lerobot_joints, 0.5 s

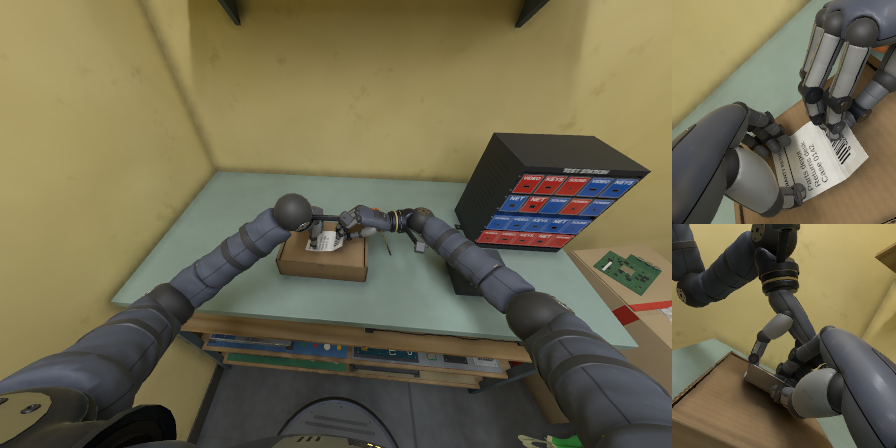R joints 52 21 -60 62 -37 65 91, 542 42 102, -17 76 -63, -1 63 77, 0, tips 15 43 124, 21 54 125, 4 53 126, -12 47 120, -27 51 109. L joints 41 27 -45 113 21 -96 50, 542 115 89, 1 0 -100, -100 -1 -1, 44, tips 15 -17 124, 21 -76 125, 4 -76 125, -12 -77 121, -28 -79 109. Torso joints 713. Base. Head 7 46. Camera 129 9 576, 69 8 -72, 12 -99 0
{"right_j1.pos": 52.1, "right_j2.pos": 20.7, "right_j3.pos": -59.6, "right_j4.pos": 62.0, "right_j5.pos": -37.4, "right_j6.pos": 64.7, "right_j7.pos": 91.3, "right_grip.pos": 0, "right_thumb_x.pos": 15.4, "right_thumb_y.pos": 42.8, "right_thumb_z.pos": 124.0, "right_index_x.pos": 21.2, "right_index_y.pos": 54.2, "right_index_z.pos": 125.4, "right_middle_x.pos": 4.4, "right_middle_y.pos": 53.5, "right_middle_z.pos": 125.7, "right_ring_x.pos": -12.3, "right_ring_y.pos": 47.3, "right_ring_z.pos": 120.3, "right_little_x.pos": -27.3, "right_little_y.pos": 50.6, "right_little_z.pos": 109.2, "left_j1.pos": 41.2, "left_j2.pos": 26.8, "left_j3.pos": -45.0, "left_j4.pos": 113.2, "left_j5.pos": 21.0, "left_j6.pos": -95.9, "left_j7.pos": 50.1, "left_grip.pos": 46, "left_thumb_x.pos": 15.1, "left_thumb_y.pos": -17.0, "left_thumb_z.pos": 124.3, "left_index_x.pos": 21.1, "left_index_y.pos": -75.9, "left_index_z.pos": 125.0, "left_middle_x.pos": 4.3, "left_middle_y.pos": -76.2, "left_middle_z.pos": 125.0, "left_ring_x.pos": -12.2, "left_ring_y.pos": -77.5, "left_ring_z.pos": 121.2, "left_little_x.pos": -27.7, "left_little_y.pos": -79.0, "left_little_z.pos": 109.1, "t1.pos": 713.5, "forward.pos": 0.0, "left.pos": 0.0, "turn_left.pos": 0.0, "pan.pos": 6.9, "tilt.pos": 45.8}

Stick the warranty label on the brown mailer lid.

{"right_j1.pos": 52.2, "right_j2.pos": 20.5, "right_j3.pos": -59.6, "right_j4.pos": 61.5, "right_j5.pos": -37.4, "right_j6.pos": 65.0, "right_j7.pos": 91.2, "right_grip.pos": 18, "right_thumb_x.pos": 15.2, "right_thumb_y.pos": 29.7, "right_thumb_z.pos": 124.1, "right_index_x.pos": 21.2, "right_index_y.pos": 63.6, "right_index_z.pos": 125.4, "right_middle_x.pos": 4.4, "right_middle_y.pos": 63.1, "right_middle_z.pos": 125.7, "right_ring_x.pos": -12.3, "right_ring_y.pos": 58.2, "right_ring_z.pos": 120.2, "right_little_x.pos": -27.6, "right_little_y.pos": 63.5, "right_little_z.pos": 109.1, "left_j1.pos": 41.1, "left_j2.pos": 26.8, "left_j3.pos": -45.1, "left_j4.pos": 112.7, "left_j5.pos": 21.3, "left_j6.pos": -95.9, "left_j7.pos": 50.0, "left_grip.pos": 46, "left_thumb_x.pos": 15.3, "left_thumb_y.pos": -16.9, "left_thumb_z.pos": 124.3, "left_index_x.pos": 21.1, "left_index_y.pos": -76.4, "left_index_z.pos": 125.2, "left_middle_x.pos": 3.3, "left_middle_y.pos": -76.2, "left_middle_z.pos": 126.0, "left_ring_x.pos": -12.2, "left_ring_y.pos": -77.3, "left_ring_z.pos": 121.2, "left_little_x.pos": -27.7, "left_little_y.pos": -78.9, "left_little_z.pos": 109.1, "t1.pos": 713.2, "forward.pos": 0.0, "left.pos": 0.0, "turn_left.pos": 0.0, "pan.pos": 6.9, "tilt.pos": 45.8}
